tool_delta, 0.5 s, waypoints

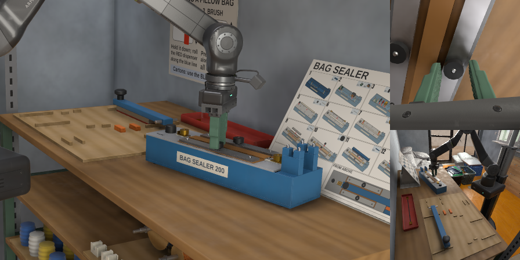R 65 363 1392, 0 100 0, -35 0 -94, 35. Base. Camera 461, 1 24 97, 100 -4 0

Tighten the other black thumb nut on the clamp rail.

R500500500501500509465 B500500500
